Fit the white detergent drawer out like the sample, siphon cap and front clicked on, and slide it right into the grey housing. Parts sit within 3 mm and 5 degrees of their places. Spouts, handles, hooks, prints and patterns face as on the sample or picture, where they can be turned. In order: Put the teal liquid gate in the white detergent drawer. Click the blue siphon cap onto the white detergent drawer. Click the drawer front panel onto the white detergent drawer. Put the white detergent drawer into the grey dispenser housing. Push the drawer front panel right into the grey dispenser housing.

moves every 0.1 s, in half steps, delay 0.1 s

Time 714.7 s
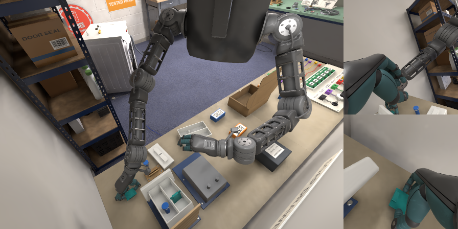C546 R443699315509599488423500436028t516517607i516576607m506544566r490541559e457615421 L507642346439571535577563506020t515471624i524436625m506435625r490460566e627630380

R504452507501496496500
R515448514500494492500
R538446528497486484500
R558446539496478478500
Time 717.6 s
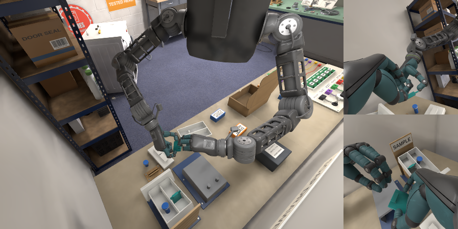C546 R500654350575566508491521403028t516517607i516576607m506544566r490541559e429610453 L507642346436569535575566508020t515471624i524436625m506435625r490460566e627632383

L512524505506496534500
L506524507506494534500i500501500m500501500
L495526510505494525500t500495499i499503499m500503499r500500499
L483526511503498518500t500499500i500501500m500501500
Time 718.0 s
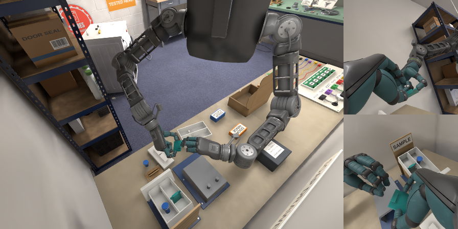C546 R500654350575566508491521403028t516517607i516576607m506544566r490541559e429610453 L509646347421550534557581513020t515471624i524437625m506436625r490460566e623640394

L472522512501500510500t500494499i500503499m500503499r500500499
L470518513t500498500i500503500m500504500r500500501
L478512511t500497500i500504500m500505500r500500501
L489508505t500498501i500503501m500504501
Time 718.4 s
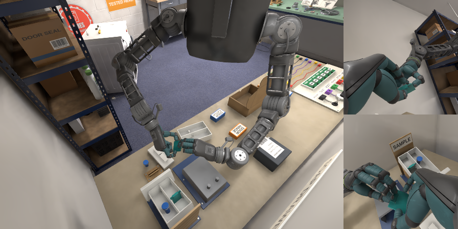C546 R500654350575566508491521403028t516517607i516576607m506544566r490541559e429610453 L503650350417545534552584514011t515466624i524440625m506440625r490460566e617642397

L494504502i500504500m500505500
Li500505500m500503500
L498500501i500501500m500501500
Lt501491497i499502499m499503498r500500499
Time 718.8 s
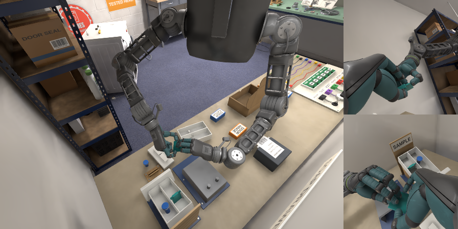C546 R500654350575566508491521403028t516517607i516576607m506544566r490541559e429610453 L502651350418545534552584514008t515467625i524444626m507443626r490460566e616642397

Lt501484495i499505498m499506497r500500497
Rt500505498m500501500r500501499 Lt502482494i498508497m499508496
Lm500509496r500500497
Li498509496r500500497
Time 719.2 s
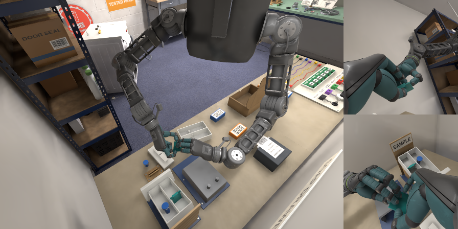C546 R500654350575566508491521403027t516518607i516576608m506544566r490542558e429610453 L502651350418545534552584514005t515464624i523443626m506443626r490460564e616642397

Rt500503499 Lr500500497
Rt500501500i500498500 Li499509497m499509496r500500497
Rt500498500i500501500 L502498499
Rt499496502i499503502 Lr500499497
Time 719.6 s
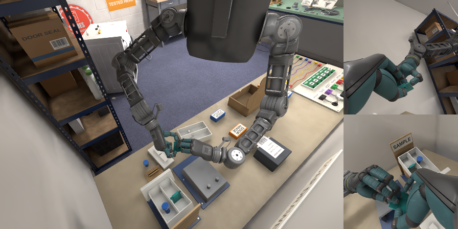C546 R500654350575566508491521403028t516518607i516577608m506545566r490542558e429610453 L502651350418545534552584514005t515464624i524444625m506444625r490460560e616642397

Rt499494505i499506506 L502500499
R498498499t499493509i499507509m500499504r500499504
R494494500m500499505r500499505 Lr500499498
R483486499t500497504m500500506r500498506
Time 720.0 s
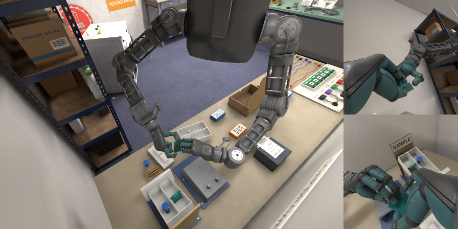C546 R500654350575566508491521403038t515511614i515584616m506544568r490541560e429609453 L502651350418545534552584514005t515464624i524444626m506444626r490459557e617642397

R472476498m500500505r500499504
R461470503497498503500 L501500502499500498500
R458474513495496510500t501503496i501495492r500500502 L502504506498500494500
R465498536487492520500t501510490i501490490 L511512522495500485500e536496496
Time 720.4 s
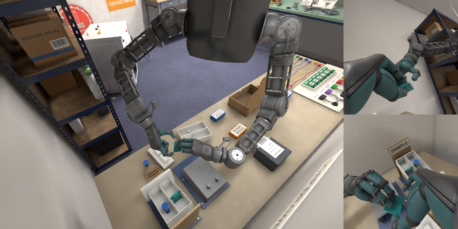C546 R494649350574567507492520402040t515509616i515584617m506544574r490540565e426606456 L503651350418546534553584514005t515464624i524444626m506444626r490458556e618642397

R477522557479488533500t500503499i500498501 L518522540492502473500
R489544576473484541500t500504498i500498501m500500497r500500497 L530534558486504458500
R494554585470482546500t500501497i500498497m500500501r501500500 L533540569483506449500
R496558587469482549500i501499494m500500501r500500501 L534542573482506445500
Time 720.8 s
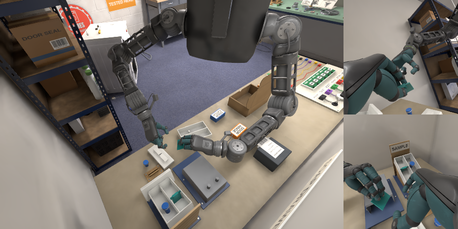C546 R488655362554584501498502400030t516516611i515578613m506544572r490540565e421602469 L507657360432566531571570507005t515464624i524444626m506444626r490458556e632638393

R498558586469482549500i501499496 L533544576482504445500
R498556584468484547500t500501499i500500499 L532542574484504446500
R497554580469484545500t500504498i500496499m500500499r500500499 L529542571485504450500
R496552576473484543500t501502499i499500500m500500501r500500499 L528540565486504452500
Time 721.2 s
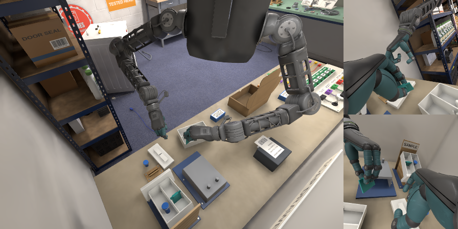C546 R486668380524596484513480403027t516518607i516576607m506544574r490540566e422601485 L515667375465591523593537497005t515464624i524444626m506444626r490458556e641630387

R494552573473484541500t500503499i500498499m500500499 L525540563484504453500
R498544563475486537500t500499500i500500501m500500501r500500501 L522534554486504458500
R498534549483490528500t500499500 L516526539491502469500
R499520525491494517500 L510516520495502483500
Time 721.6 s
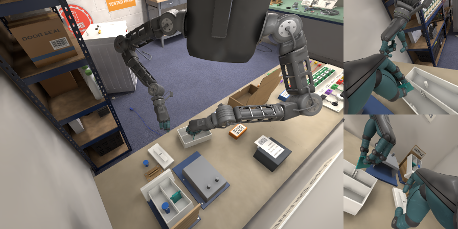C546 R485678394500595468529469410024t516520606i516574608m506544574r490540566e425602496 L521676387495599514600506492005t515464624i524444626m506444626r490458556e637631386

R498508509 L504506507498502492500
hold
hold
hold
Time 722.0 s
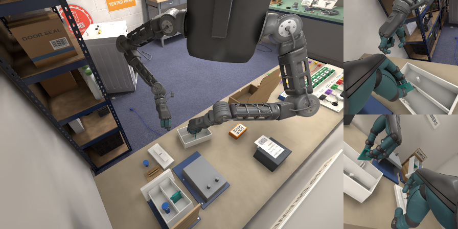C546 R484679396496594465532468411025t516519606i516575608m506544575r490540566e425603497 L523677389501599512600501492005t515464624i524444626m506444626r490458556e636631386

Rt500500501i500501501
Rt503496509i500507510m500501510
Rt502487515i502519516m499513533
Rt499478516i503527513m499543547
Rt496475508i505522505m501557537
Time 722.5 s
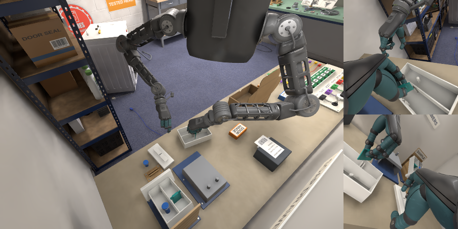C546 R484679396496594465532468411056t518506622i518596625m505558610r490540566e425603497 L522677389500599512600501492005t515464624i524444626m506444626r490458556e636631386

Rt499483501i505511499m501548515
Rt499492499i504502500m501521503
Rt500496499m500509499
hold
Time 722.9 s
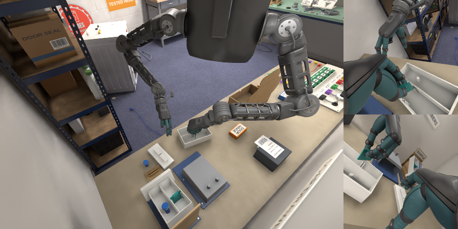C546 R484679396496594465532468411096t515488623i523605624m506604626r490540566e425603497 L522677389500599512600501492005t515464624i524444626m506444626r490458556e636631386

hold
Rt500512501i501486501m500489499 L499502502499500498500
Ri500485501m500488500 L497506503500500494500
Rt500513501i500489500m500488500 L493510504502498491500
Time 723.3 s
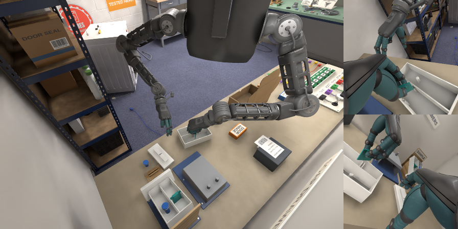C546 R484679396496594465532468411083t516497624i524593626m506597625r490540566e425603497 L522678389502599512600499492005t515464624i524444626m506444626r490458556e635632386

R500500500498500501500t499505500 L493512504502496493500
Rt500502500i500499500m500499500 L495512504501488496500
Rt500506500i500497500m500498500r500500498 L498510501501478498500
Rt500501500i501500500r500500499 L500506500499468498500
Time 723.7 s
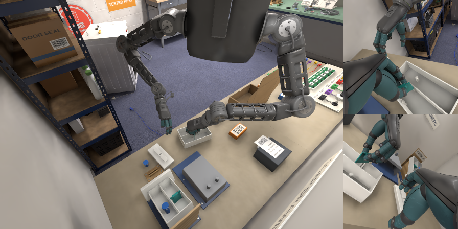C546 R484679396496593464533467411073t515503624i523590625m506592625r490540566e426603498 L521680390505599514600495500005t515464624i524444626m506444626r490458556e633633387

Ri500501500 L500502500500464500500
Rr500500501 L500500500500462500500
L500500500500464500500
L500502500498472501500
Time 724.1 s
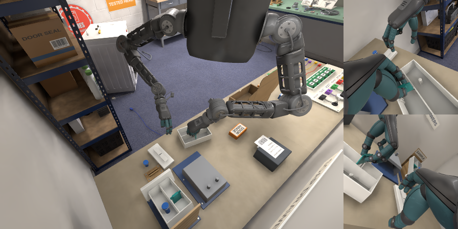C546 R484679396496593464532467411072t515504624i523590625m506591625r490540566e426603498 L521680390502599515596494527005t515464624i524444626m506444625r490458556e635637394

L500502500498480501500
hold
L500502500500496500500
hold
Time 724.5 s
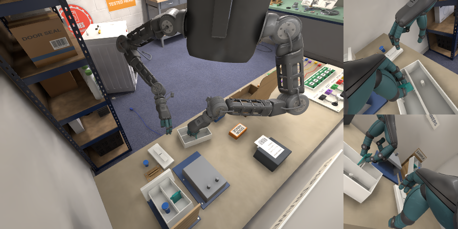C546 R484679396496593464532467411072t515503624i523590625m506591625r490540566e426603498 L521680390500599515593495536005t515464624i524444626m506444625r490458556e635638396

hold
hold
L501502502
L502506501501498502500
L502508501501496502500t500484494i498509496r500499500
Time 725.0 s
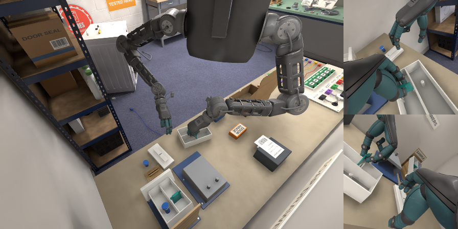C546 R484679396496593464532467411072t515503624i523590625m506591625r490540566e426603498 L521680390500599515593495536005t515464624i524444626m506444625r490458556e635638397

L502510499501496502500
L500512500
L500512500
L501510502
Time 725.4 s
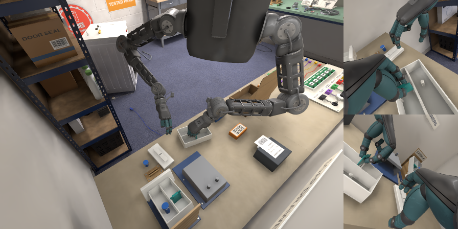C546 R484679396496593464532467411072t515503624i523590625m506591625r490540566e426603498 L521682390498599515592496538005t515464624i524445625m506444625r490457556e636639398

hold
hold
hold
R492500486502498501500t500512500i500488500m500488500 L501510502
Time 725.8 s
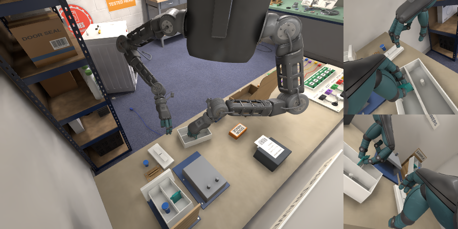C546 R484679396496593464532467411072t515503624i523590625m506591625r490540566e426603498 L521683390498599515592496538005t515464624i524445625m506444625r490457556e636639398

R483502470507496502500 L501516502
R469502445511490503500t500511500i500488500m500488500 L500524500
R457500425514486506500t500503500i500495500m500495500 L501530502t502483494i498508497
R451498412515486508500t500502500i500496500m500496500e476484413 L501530502
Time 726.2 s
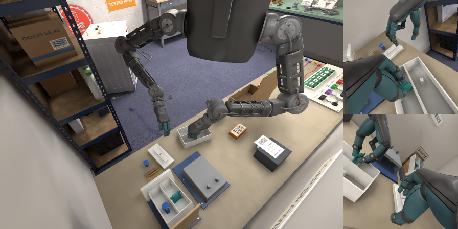C546 R480680388495595469538473411047t515515625i523577625m506577625r490540566e423602488 L521686390498599515592496538005t514464624i524445625m506444625r490457556e636639399

R453500412516486506500t500503500 L500524500
R450500410518484505500t500499500i500499500m500499500 L500518500
R449498407519484507500t500505499i500497499m500497499r500500499 Lt502486495i499507498m500507497
R449496407517484508500t500501500i500499500m500499500r500500499 Lt501494498i499503499m500503499
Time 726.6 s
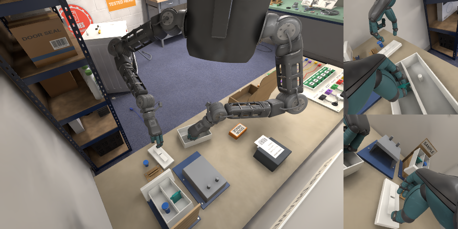C546 R469681369493598481549486414043t515517625i523575625m506575625r490540566e420598468 L521690390498599515592496538005t515464624i524445625m506444625r490457556e636640400

R451498412517484508500t500506500i500498500m500498500r500500499 L501502502t500501500i500499500m500499500
R461498430512488505500t500501500i500501500m501501500r500500501 L501498502t500502500i500497500m499497500
R478496452509492502500i500501500r500500501 L502490499t500504500i500495500m500495500
R489500478504496501500t500498500m500501500 L503472497498500501500t500505500i500494500m500493500r500501504
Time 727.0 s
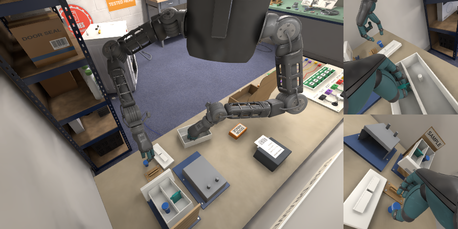C546 R460680353490599490557497418038t515521624i523573625m506574625r490540566e422595452 L521689390498599515592496538010t515467624i524442625m506442625r490457556e636639399

L507452494497502503500t500503500m500496500r500501505
L525444493490506509500t500512500i500486500m500487500r500501505
L551448495481510514500r500501505
L579462499471514521500r500501505
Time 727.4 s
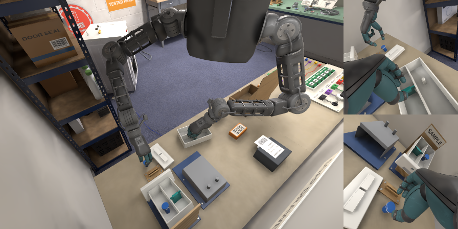C546 R459680351490599491558498419040t515519624i523574625m506574625r490540566e422595451 L525680388494599510593502536029t515476624i524431625m506431625r490458561e644636398

L594478501464518527500r500501504
L583488505469516524500
L557494504478512517500
L526496503488508510500
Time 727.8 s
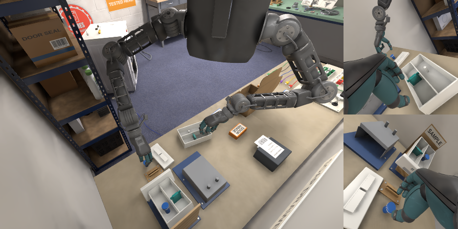C546 R460680351490599491558498419040t515519624i523574625m506574625r490540566e422595451 L541675388478597489594524523040t515481624i524426625m506426625r490460566e666622404

L508500500
hold
hold
R500508500t500501500i500499500m500499500
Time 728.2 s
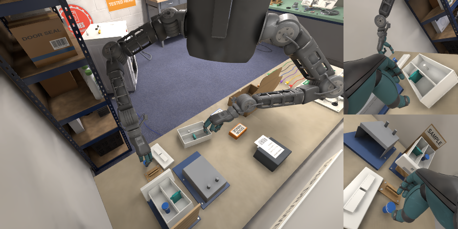C546 R459680351490599491558498419040t515519624i523574625m506574625r490540566e422595451 L543675388475596487594527520040t515481624i524426625m506426625r490460566e668621404

R498518499502500501500t500505500i500498500m500498500r500500499
R498530499t500501500i500501500m501500500r501500500
R495536497502498501500t500507499i500497500m500497500r500500499
R498536499t500499500i500499500m500500501r500500501
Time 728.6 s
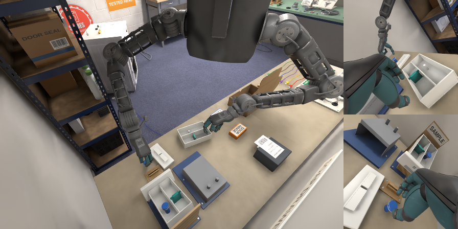C546 R459685351489599492558500419036t515522624i523574625m507573625r491540566e424597449 L543675388475596487594527520040t515481624i524426625m506426625r490460566e668621404

R497530497t500504500i500495500m500495500
R498522499i500491500m500495500
R498514499t500504500i500496500m500494499
Rt500504500i500495500m500495500
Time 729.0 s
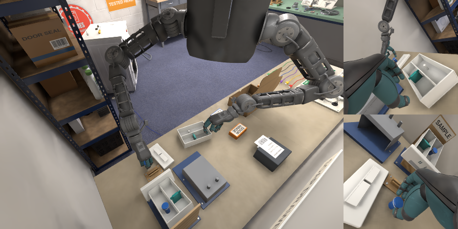C546 R459690350489599492559500419026t515526624i524566625m506568625r490540567e425599448 L543675388475596487594527520040t515481624i524426625m506426625r490460566e668621404

R500502500i500497500m500495500
Ri500498500m500499500r500500499
Rt501510497i499496498m500497498r500500497
Rt501518494i499493497m500494496
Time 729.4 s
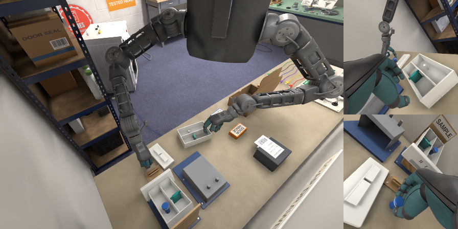C546 R458691350489599492559500419022t515527624i524565625m506565625r490540565e425599448 L543675388475596487594527520040t515481624i524426625m506426625r490460566e668621404

Rt502519494i499492497m499492496r500500497
Ri499490498m499491497r500500497
Rr500500497
Rt501517495r500500497
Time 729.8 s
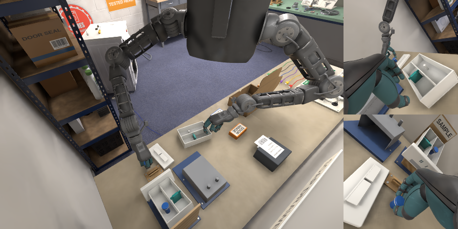C546 R458691350489599492559500419020t515529624i524564625m506565625r490540561e425599448 L543675388475596487594527520040t515481624i524426625m506426625r490460566e668621404

Ri498490497r500500497
hold
R500492500r500501497
R501482502
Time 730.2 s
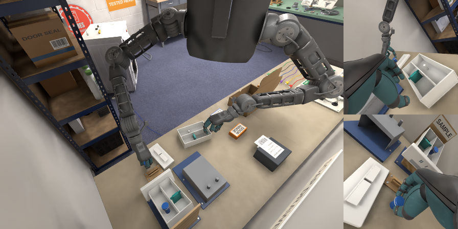C546 R458691350489599492559500419020t515529624i523564625m506564625r490541558e425599448 L543675388475596487594527520040t515481624i524426625m506426625r490460566e668621404

R509466510500494500500
R523456520500484500500r500501499
R546454536500470500500
R564460554500458500500e485476521
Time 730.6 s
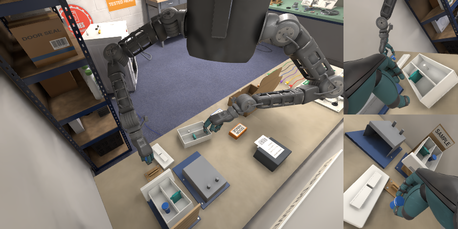C546 R463682355490599491568500426020t515529624i523564625m506564625r490542556e422596452 L543675388475596487594527520040t515481624i524426625m506426625r490460566e668621404

R578468567500448500500
R584478571500444500500
R586486573501444498500
R586490573501444498500
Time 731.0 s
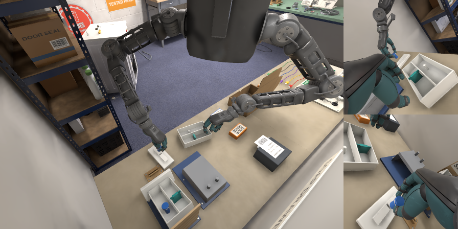C546 R480677369494599487591500458020t515529624i523564625m506564625r490542556e420593455 L543675388475596487594527520040t515481624i524426625m506426625r490460566e668621404

R584490573502442499500
R586490573500442500500e504502486
R586492573500442500500
R586496571502444499500
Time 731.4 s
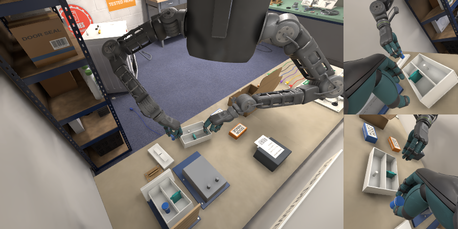C546 R498675385500599485600500498020t515529624i523564625m506564625r490542556e421594454 L543675388475596487594527520040t515481624i524426625m506426625r490460566e668621404

R583506567502446499500
R575514561502450499500
R556514548500462500500
R536512531500476500500e512508478
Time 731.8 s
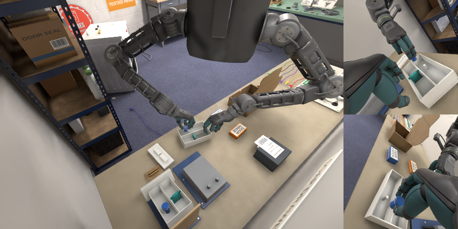C546 R514677398505599486594500533020t515529624i523564625m506564625r490542556e425599447 L543675388475596487594527520040t515481624i524426625m506426625r490460566e668621404

R517508516
hold
R500500500502500499500
hold
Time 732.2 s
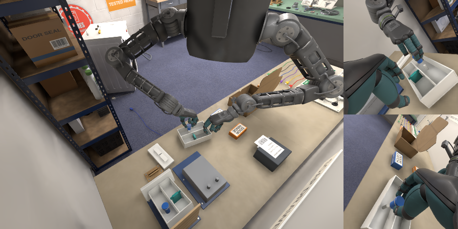C546 R516678400505599487593500537020t515529624i523564625m506564625r490542556e426599446 L543675388475596487594527520040t515481624i524426625m506426625r490460566e668621404

hold
R500504500502500501500 Lt500496500i500504500m500504500
R500508500506500505500 Lt501494499i500502500m500503499
R502516499508500506500 Lt500497500i500503500m500503500
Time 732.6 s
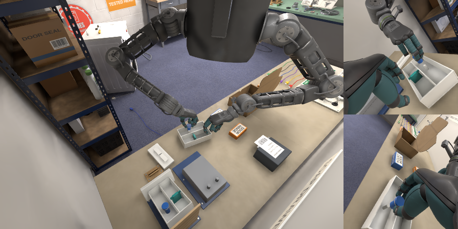C546 R516679400504599489593500537020t515529624i523564625m506564625r490542556e427599444 L543675388475596487594527520034t515478624i524428625m506429625r490460566e668621404

R504524499508500506500 Lt500495500m500502500r500500499
R502526501 Lt500502500i500499500m500499500r500501500
R502524501501500502500 Lt500495499i500503500m500503499r500500499
R500518500 Lt500501500i500501500m500500501r500500501
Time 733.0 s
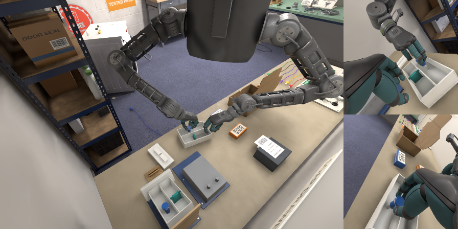C546 R516684400501600493593502538020t515529624i523564625m506564625r490542556e429602442 L543675388475596487594527520031t515476624i524429625m506430625r490460566e668621404

R500512500 Lm500500501
Lt500503501m500499500
hold
hold
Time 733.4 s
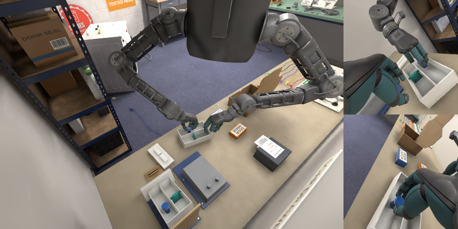C546 R516685400501600492593502538020t515529624i523564625m506564625r490542556e429602442 L543675388475596487594527520032t515477625i524430625m506430625r490460566e668621404

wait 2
R500504500t502526490i498485495m500488495r499501500
R500510500t502531488i498483494m500485494
R500518500t503532487i498482493m500484493r500501500
R500524500
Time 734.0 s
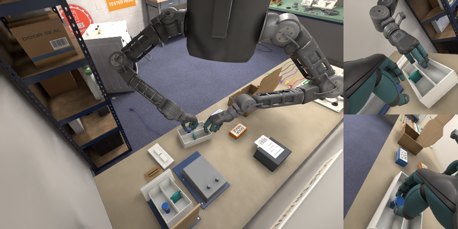C546 R516687400501600492593502537019t514529624i524563625m506564625r489543556e430603442 L543675388475596487594527520032t515477625i524430625m506430625r490460566e668621404

R500524500t503530488i498484494m499485494
R500522500t503528489i497485495m499487495
R500520500t503527491i497487496m499488496
R500522500t503525491m499489496
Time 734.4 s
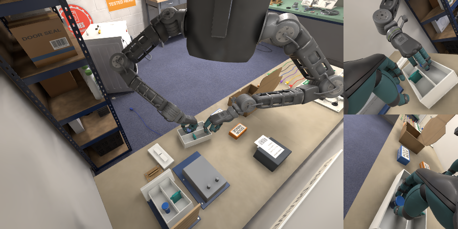C546 R516690400501600492593502538019t514529624i523563625m506564624r490543556e431605442 L543675388475596487594527520032t515477625i524430625m506430625r490460566e668620404

R500518500i498488496 L502500501
R500510500
R500488500t503520493i499489497m500491497
R500480500t503519494
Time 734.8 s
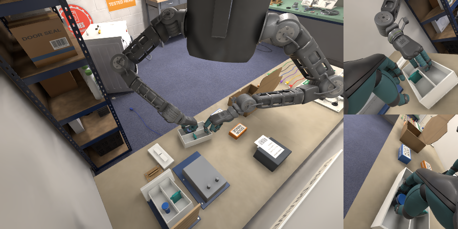C546 R516691400501600493593502538013t514533623i523561625m505561624r490543556e431605442 L543675388475596487594527520032t515477625i524430625m506430625r490460566e668621404

R500480500t503518494
R500484500t502515495i498491497m500492496
Rt502511497i499493498m500494498
Rt501508498i499495498m500496498
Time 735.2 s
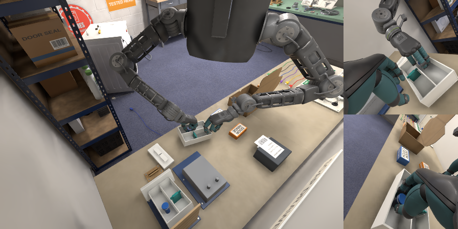C546 R516688400501600492593502537013t514533623i524561625m506561625r490543556e430604442 L543675388475596487594527520032t515477625i524430625m506430625r490460566e668621404

Rt501506499i499496499
Rt501505499m500497499
Rt501505499
Rt501504499i499497499m500498499
R502502499t501503499i500498499
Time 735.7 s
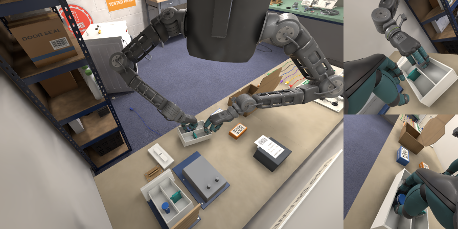C546 R516688400501600492593502537014t514532624i523561625m506561625r490543556e430604442 L543675388475596487594527520032t515477625i524430625m506430625r490460566e668621404

R502508499t500502500m500499499r500499501
R500514500t500503500m500498499e504502493
R500516500t500502500i500499500m500499500
R500512500501502502500t500501499i499500500m500500501r500501499
